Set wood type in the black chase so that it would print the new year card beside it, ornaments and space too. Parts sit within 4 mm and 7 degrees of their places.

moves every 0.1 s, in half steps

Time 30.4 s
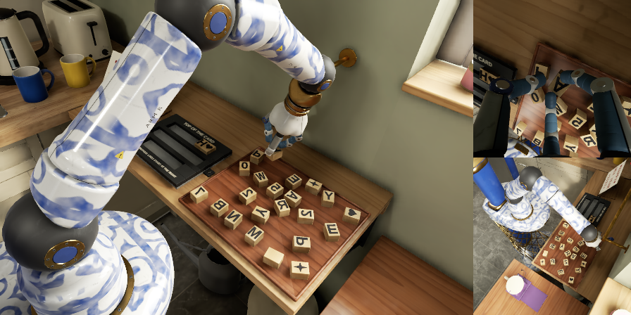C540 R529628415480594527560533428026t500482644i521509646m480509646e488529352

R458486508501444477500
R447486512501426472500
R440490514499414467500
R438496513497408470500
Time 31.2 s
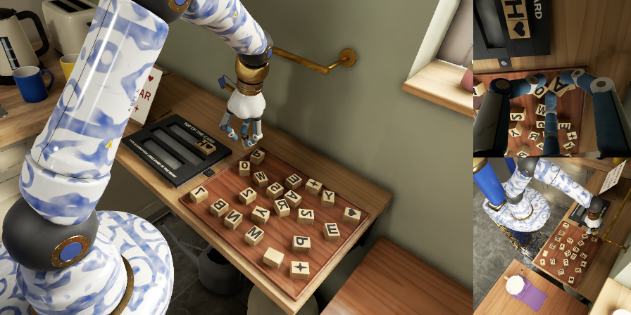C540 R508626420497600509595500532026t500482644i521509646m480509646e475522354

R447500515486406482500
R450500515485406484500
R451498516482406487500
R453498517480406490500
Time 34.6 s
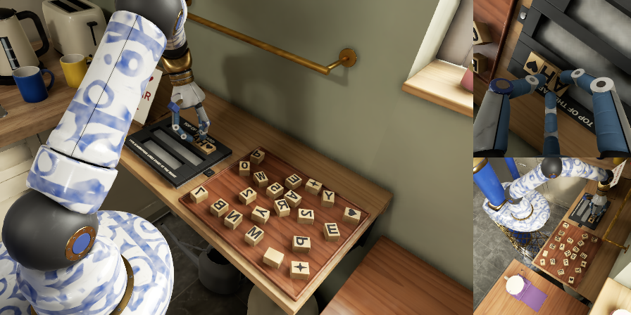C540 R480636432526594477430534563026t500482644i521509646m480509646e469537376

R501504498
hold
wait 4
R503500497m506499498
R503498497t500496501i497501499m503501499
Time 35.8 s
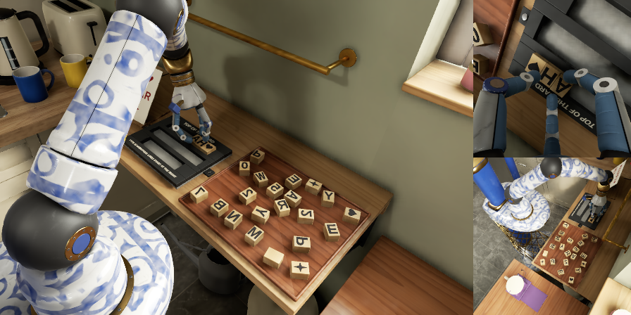C540 R480636432526594477430534563040t500472646i524514647m476514647e469537375

R500476500t500496500i504502500m496502500
R504470495
R514468481500506500500
R529472461502512501500
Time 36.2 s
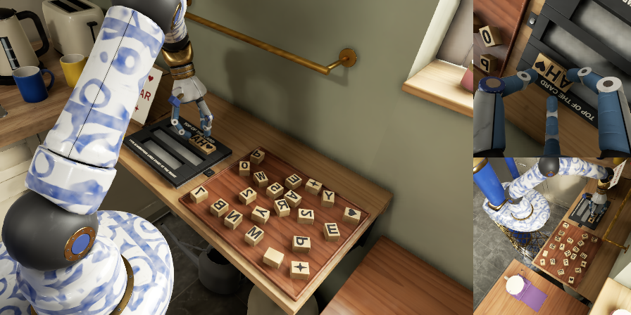C540 R481630430525594477431534564047t500468646i528516647m473516647e469534373

R547480437502520501500
R561488418502524501500
R570494405500528503500
R573498402500530503500
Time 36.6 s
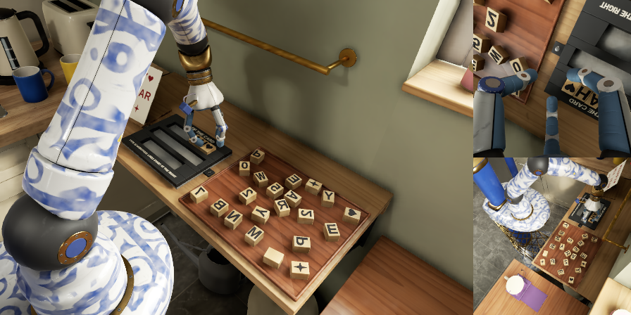C540 R493627415520595475442532575048t500468646i528516647m472516647e473526361

R574500400502532501500e524472439
R573500402502530501500
R573500402499530502500
R573500402499530502500
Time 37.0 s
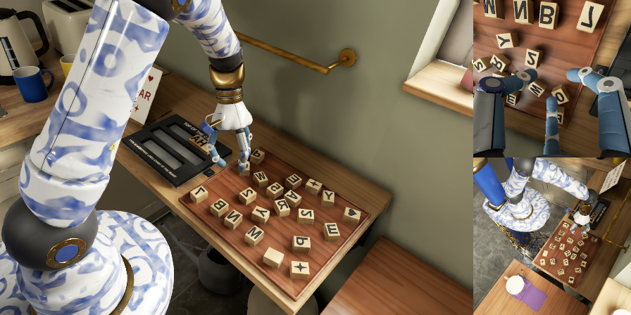C540 R508627393513595472460530586048t500468646i528516647m472516647e477520349

R572498403497530500500
R572498403497530500500
R573500405498530499500
R574502403498530499500
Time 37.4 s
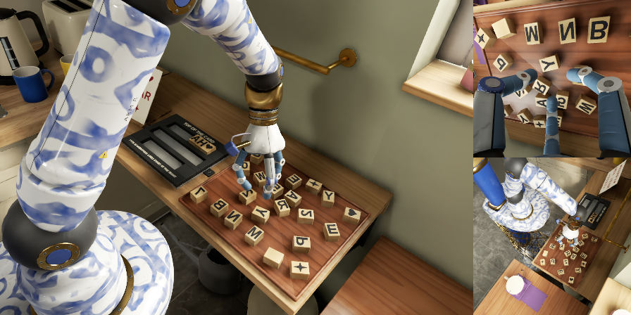C540 R522627373506595470479531593048t500468646i528516647m472516647e480518340

R573504402496530499500
R570508405496530499500
R564514415496526499500
R554518430496522499500
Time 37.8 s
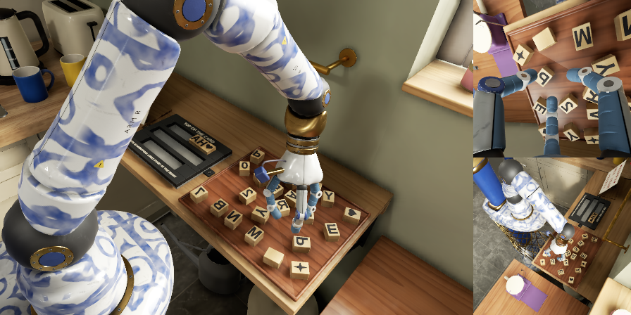C540 R537629353500594467499533594048t500468646i528516647m472516647e486520335

R535516454496514499500
R518512476498508499500
R505506491
hold
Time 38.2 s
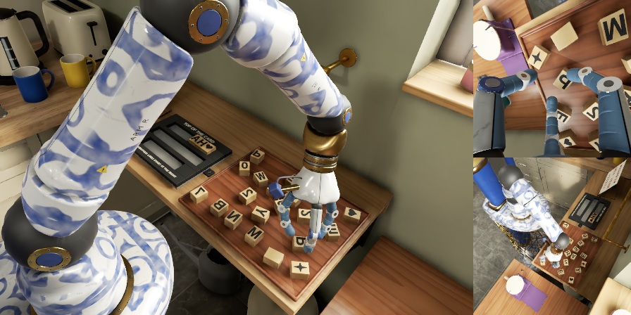C540 R541632346497594466506534594048t500468646i528516647m472516647e490522334

hold
hold
R498506499500498500500
R497514497
R497522497500498500500
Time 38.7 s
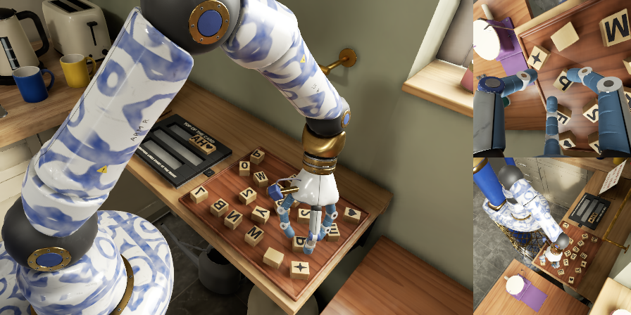C540 R541633346498594466505534594048t500468646i528516647m472516647e490522334

R498524499
R500516500
R500508500t500502500i497499500m503498500
Rt500508500i493496500m508496500
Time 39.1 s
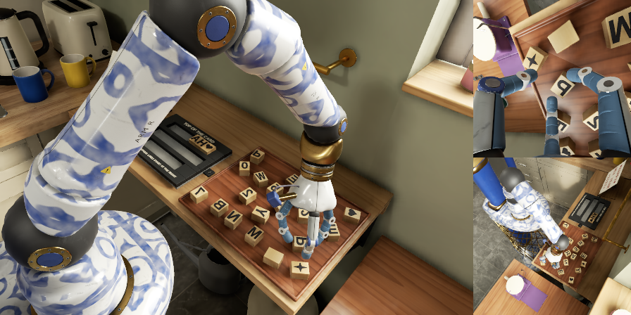C540 R541637346498594466505534594047t500469646i528516647m473516647e491524335

R499500502t500512500i490494500m510494500
R500500503t500503499i495497498m505497498
R500500503t500504498i493496497m507496497
R500500503t500505498i492496497m509496497
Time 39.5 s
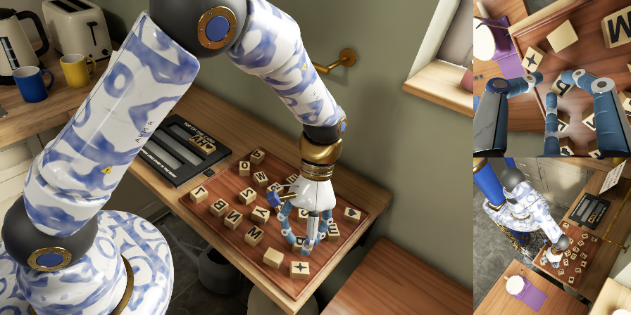C540 R541637346498594466505534594031t500477645i521511646m480511646e491524335

hold
R502496501
R500492500t500501500
R500482500
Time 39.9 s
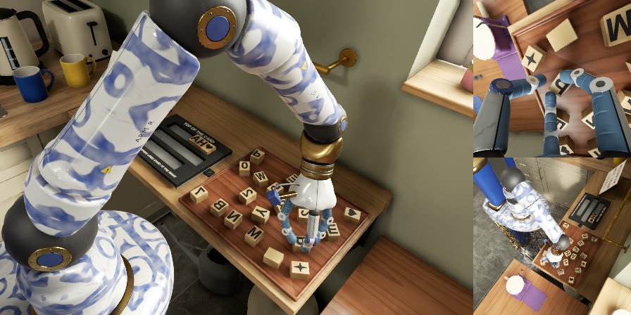C540 R541636347498594466505534594026t500482644i521509646m480509646e491524335

R500472500
R500466500
R500468500
R500480500
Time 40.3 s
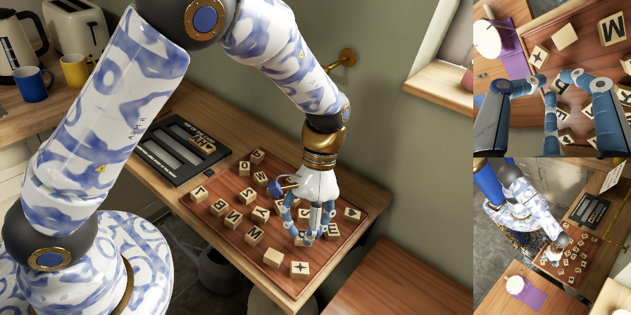C540 R541630347498594466505534594026t500482644i521509646m480509646e488521333

R500492500
hold
hold
R495496506501504498500
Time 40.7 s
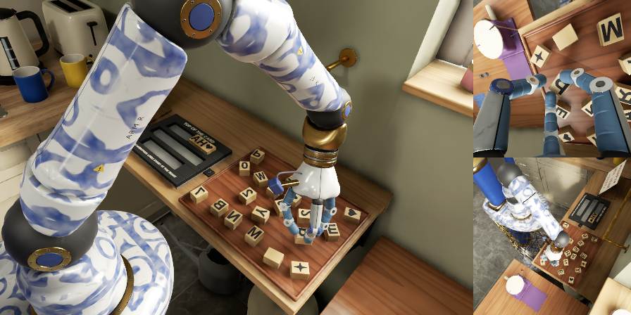C540 R541629347498594466505534594026t500482644i521509646m480509646e488521333

R485492517503512497500
R467488538505528494500
R449486559508544491500
R431486578511558491500
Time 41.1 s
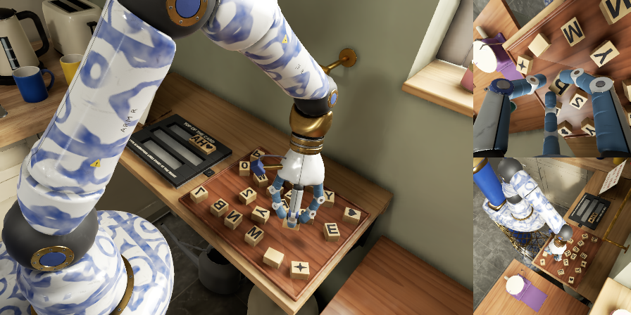C540 R533627356496596471529529591026t500482644i521509646m480509646e484519335

R424488590514566491500
R420494595514570493500
R419498599512572495500
R419502599513572498500e480496517
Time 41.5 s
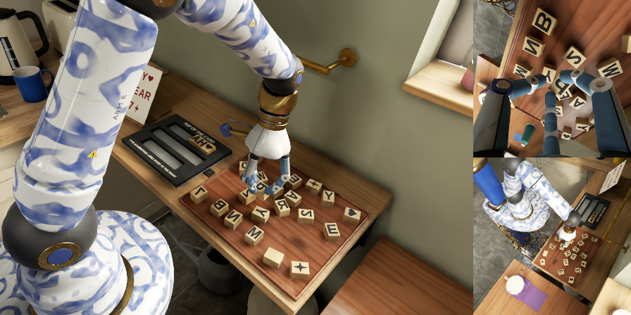C540 R516626377491598484571518568025t500482644i521509646m480509646e477517339

R420502600511572499500
R421500599511574502500
R423498603510574504500
R423498603509572505500
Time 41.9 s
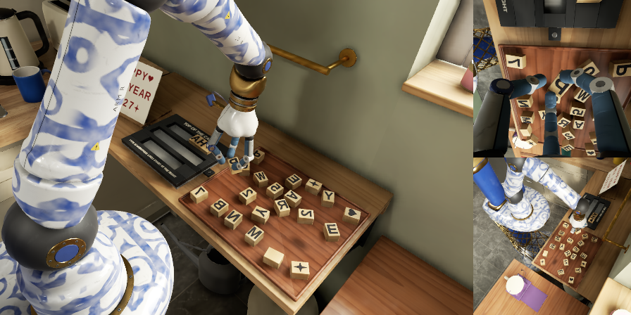C540 R500626398485599497596515524025t500482644i521509646m480509646e473517344

R426500603508572509500
R426500603506572511500
R429500602507572514500
R427502604505572515500
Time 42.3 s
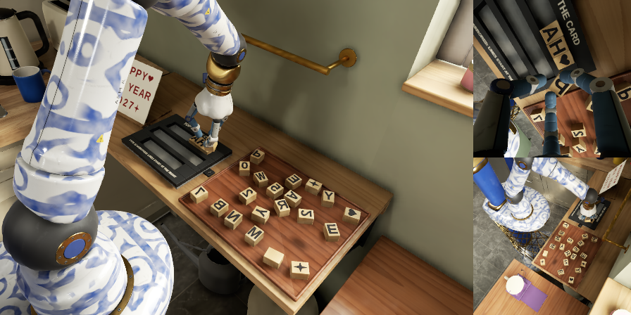C540 R484626420479597510594522475025t500482644i521509646m480509646e469519352

R431508599504572517500
R439514590504564517500
R450516576504552517500
R469516550504534511500
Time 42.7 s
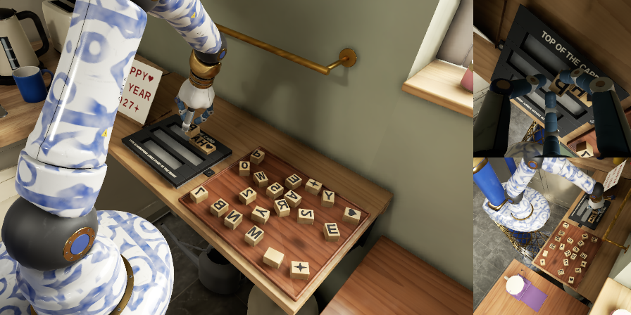C540 R472628438475595521573533440025t500482644i521509646m480509646e466523361

R485512527502520507500
R496506510
R500502503
hold
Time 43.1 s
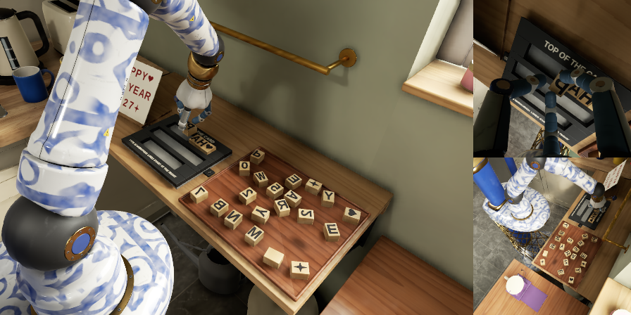C540 R471630440474594523569534436025t500482644i521509646m480509646e466524363

R500500500
hold
R500502500
R497506500501498498500
R497508500
R498510499
